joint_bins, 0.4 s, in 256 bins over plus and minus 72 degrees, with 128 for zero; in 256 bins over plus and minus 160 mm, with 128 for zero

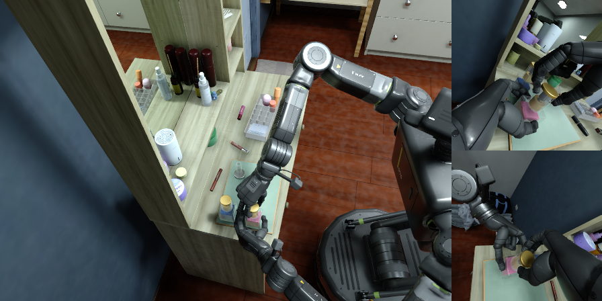R joints 122 21 -116 98 -99 40 -134, 547 20 116, 1 1 -100, 77 64 1, 29, tips 15 25 124, 24 69 125, 6 70 125, -10 43 56, -22 42 51. L joints 53 41 -57 96 -82 23 -146, 549 27 55, -14 -93 -34, -99 15 0, 47, tips 16 -15 124, 24 -77 125, 6 -78 125, -10 -43 56, -22 -41 51. Torso joints 174. Base. Camera 534 505 1154, 8 -56 -82, -100 -2 -9

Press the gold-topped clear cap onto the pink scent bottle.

127 128 127 128 126 127 129 37 129 131 127 128 127 128 128 126 127 128 128 128 128 128 128 128 128 128 128 128 128 128 85 128 128 128 128 128 128 128 128 128 128 128 128 128 128 128 128 128 128 128
